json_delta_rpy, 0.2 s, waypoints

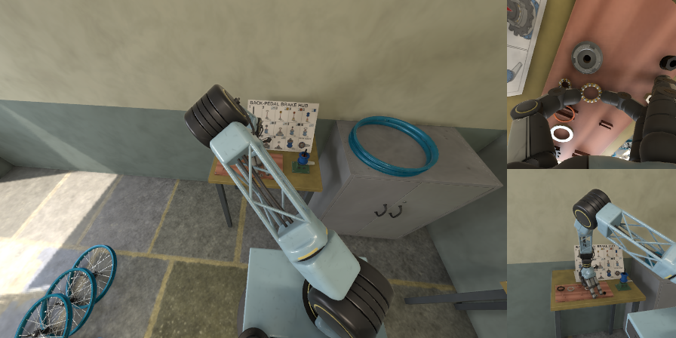R 728 255 8, 4 -7 -100, -91 -42 -1, 31, tips 0 -29 158, 30 113 167, 0 25 160, -30 114 165. Camera 14 210 867, 61 5 -79, 8 -100 0

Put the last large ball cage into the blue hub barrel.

{"arm": {"position": {"x": 0.1, "y": 0.3, "z": 10.9}, "rotation": {"roll": 0.0, "pitch": -0.2, "yaw": 0.0}, "grip": 0.10, "thumb": {"thumb_x": 0.0, "thumb_y": 3.1, "thumb_z": -1.3}, "index": {"index_x": 0.0, "index_y": -1.6, "index_z": 1.7}, "middle": {"middle_x": 0.0, "middle_y": -5.6, "middle_z": -2.0}, "ring": {"ring_x": 0.0, "ring_y": -7.3, "ring_z": 4.6}}}
